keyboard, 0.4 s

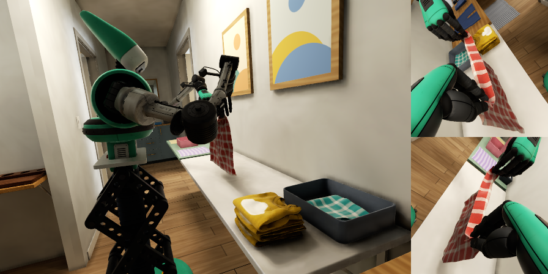R 67 49 883, 1 100 -1, -23 1 97, 0, tips 16 41 125, 22 52 126, 5 49 126, -13 47 121, -28 49 109. L -5 48 1111, 0 100 0, -36 0 93, 0, tips 15 -41 125, 21 -53 126, 5 -49 127, -13 -47 122, -28 -49 109. Base. Camera 408, -1 16 99, 100 9 0

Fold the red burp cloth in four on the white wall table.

R> a7 f31 s4 L> a7 f32 s1
